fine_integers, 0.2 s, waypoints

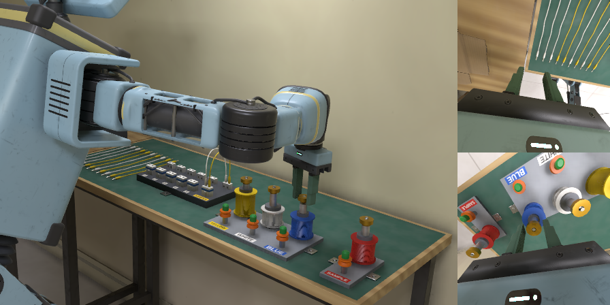R 438 -499 113, 0 1 -100, 20 98 1, 37. L 360 365 161, -1 0 -100, 0 -100 0, 39. Base. Camera -591 -1207 605, 70 65 -30, 69 -73 3
43763,-49948,11322,3206,31213,102,3693,36012,36466,16063,-31378,-17,94,3944,0,0,0

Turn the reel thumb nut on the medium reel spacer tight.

43741,-49928,11354,-10065,29715,32,3693,35939,36509,15980,-31427,4,-2,3944,-25,-23,0
